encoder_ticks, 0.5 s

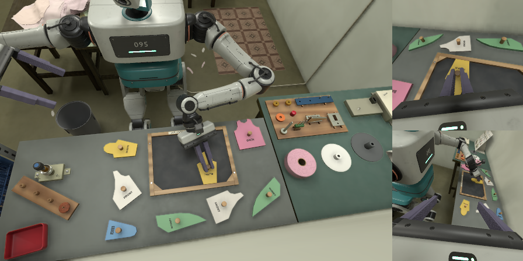R joints 71 83 -31 109 -37 93 -50, 328 -254 273, 6 77 -64, 99 2 13, 128. L joints 79 40 -83 117 -142 98 93, 556 206 32, 65 26 -72, 37 -93 0, 16. Torso joints 223. Base. Camera 780 89 805, -44 11 -89, 13 99 5
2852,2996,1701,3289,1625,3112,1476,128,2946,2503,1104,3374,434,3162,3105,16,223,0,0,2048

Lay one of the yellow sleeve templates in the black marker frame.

2852,2996,1701,3289,1625,3112,1477,128,2945,2501,1103,3373,433,3164,3108,45,222,0,0,2048
